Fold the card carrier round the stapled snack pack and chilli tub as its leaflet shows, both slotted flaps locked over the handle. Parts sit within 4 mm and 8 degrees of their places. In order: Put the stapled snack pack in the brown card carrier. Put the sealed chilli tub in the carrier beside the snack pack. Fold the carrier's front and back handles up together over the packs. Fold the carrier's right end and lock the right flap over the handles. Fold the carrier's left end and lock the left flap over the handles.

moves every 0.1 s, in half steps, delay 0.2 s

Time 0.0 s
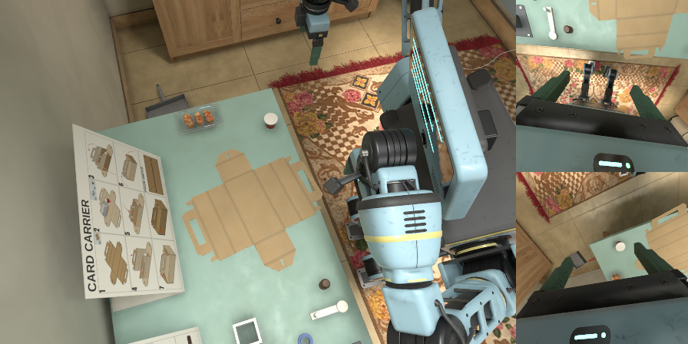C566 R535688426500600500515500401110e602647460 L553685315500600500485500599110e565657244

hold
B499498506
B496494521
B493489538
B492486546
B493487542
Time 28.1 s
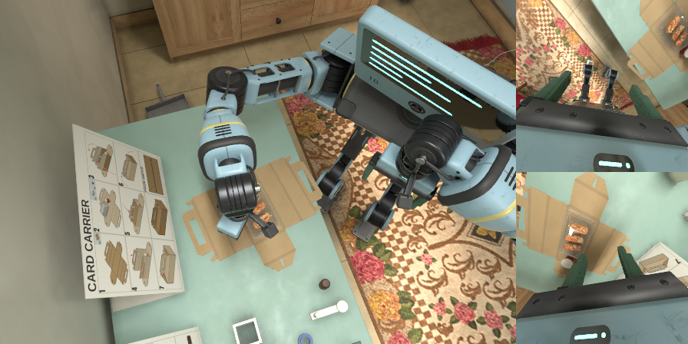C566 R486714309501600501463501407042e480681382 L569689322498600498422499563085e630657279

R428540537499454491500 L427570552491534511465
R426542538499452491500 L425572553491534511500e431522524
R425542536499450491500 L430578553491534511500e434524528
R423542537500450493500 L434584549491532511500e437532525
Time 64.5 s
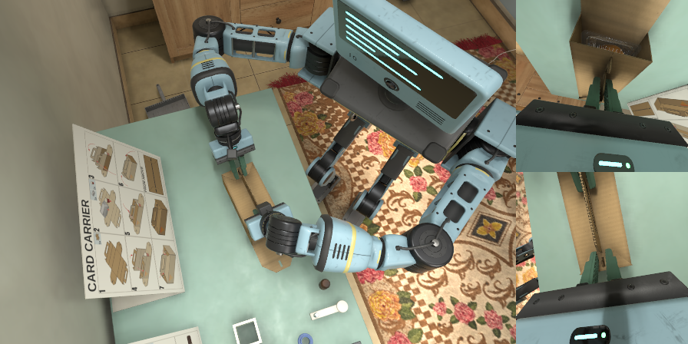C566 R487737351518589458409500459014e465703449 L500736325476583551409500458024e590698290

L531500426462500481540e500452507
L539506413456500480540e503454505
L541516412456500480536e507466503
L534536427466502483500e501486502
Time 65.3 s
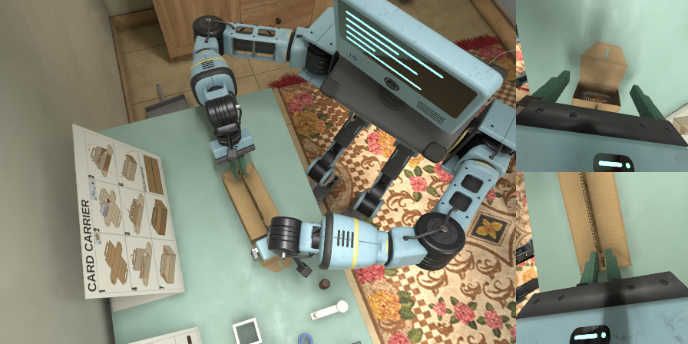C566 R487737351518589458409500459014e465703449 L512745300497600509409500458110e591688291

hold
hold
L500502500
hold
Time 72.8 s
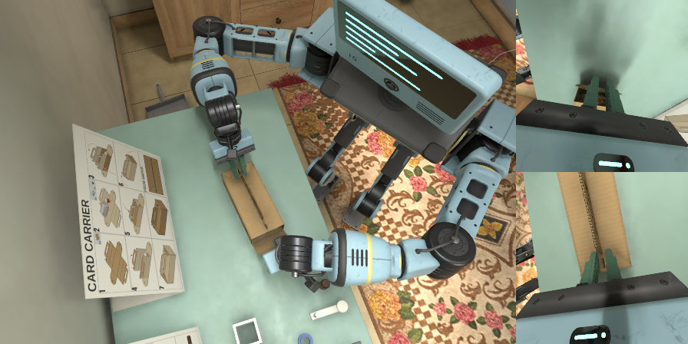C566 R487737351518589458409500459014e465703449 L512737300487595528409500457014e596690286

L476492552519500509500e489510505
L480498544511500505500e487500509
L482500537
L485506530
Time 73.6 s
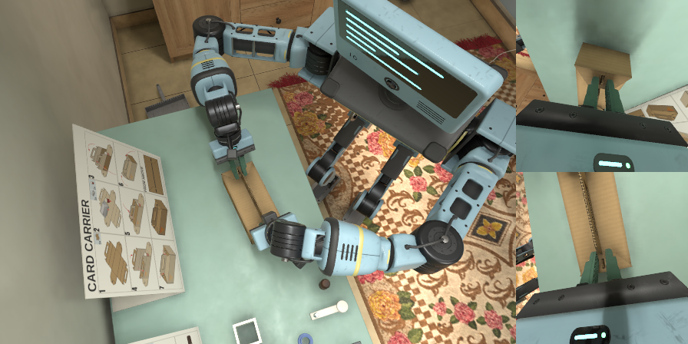C566 R487737351518589458409500459014e465703449 L504735317481589541409500458014e591693290

L498512504
L498510501
hold
hold
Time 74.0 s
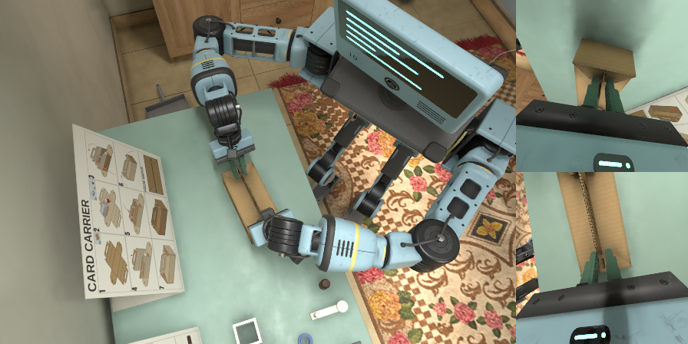C566 R487737351518589458409499459014e465703449 L503737318481589541410500457014e590694290

R498484504500500500526 L502490496500500500526
R496460508 L503464490
R492424516 L507424483
R492398523 L509398479
R490394524 L510394476e500442514
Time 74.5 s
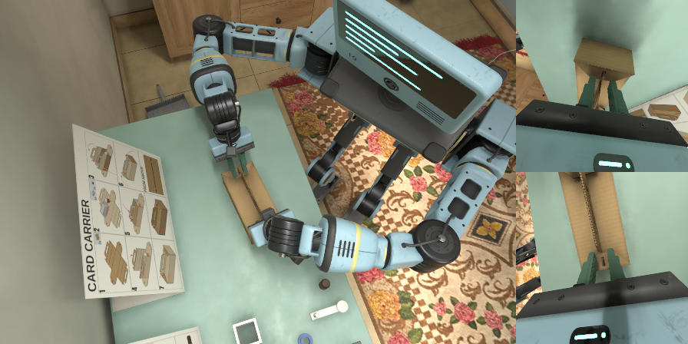C566 R486729353518589458409499459040e465700450 L504729316481589541410500457040e591690290

R491412519 L509412481
R492440513 L505438487
R496464508e502482499 L504462492
R498484504 L502482496
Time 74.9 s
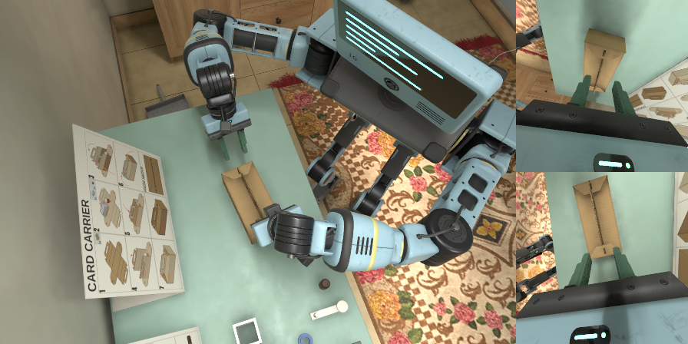C566 R485710357518589458409499459040e465695449 L506710312481589541409500458040e591680293

R500494500
hold
hold
hold
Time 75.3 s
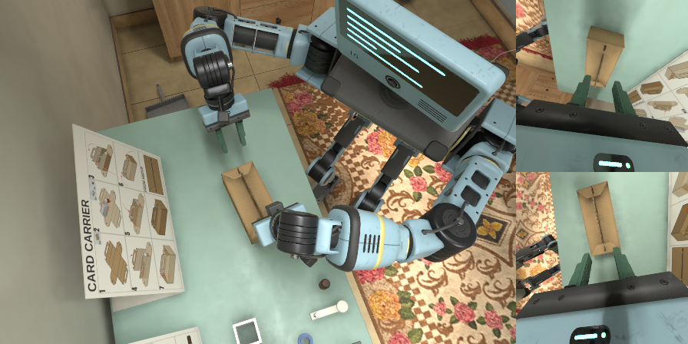C566 R484707357518589458409500459040e465693449 L506707312481589541409500458040e591679293

hold
hold
hold
hold
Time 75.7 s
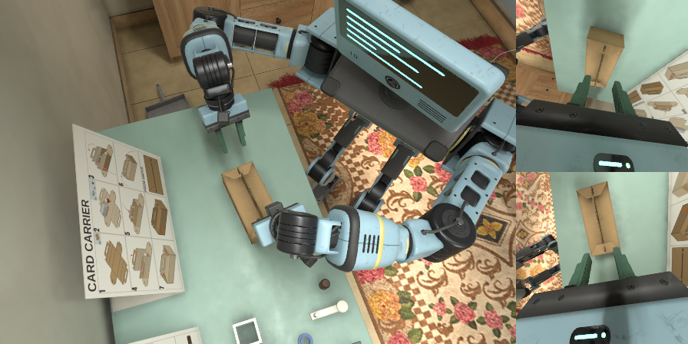C566 R484707357518589458409500459040e465693449 L506707312481589541409500458040e591679293

hold
hold
hold
hold
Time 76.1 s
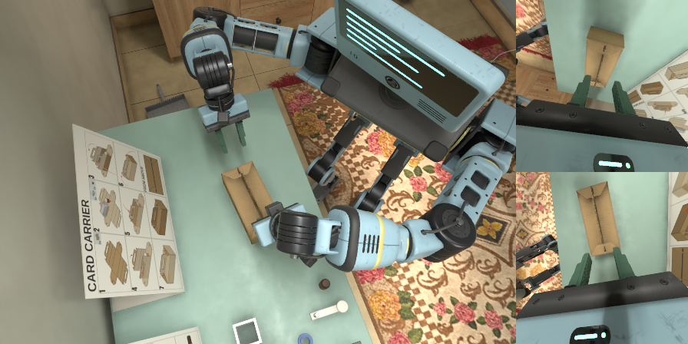C566 R484707357518589458409500459040e465693449 L506707312481589541409500458040e591679293

done
